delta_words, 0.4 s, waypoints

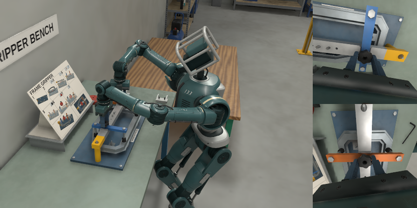R -172 921 1578, 0 100 0, 100 0 1, 38. L -226 920 1325, 0 100 0, -29 0 -96, 38. Base. Camera 1086, 2 51 86, 100 -5 0

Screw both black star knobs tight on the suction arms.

R away 1 tipaway 0 open 12 L away 1 tipaway 0 open 12 B500500500
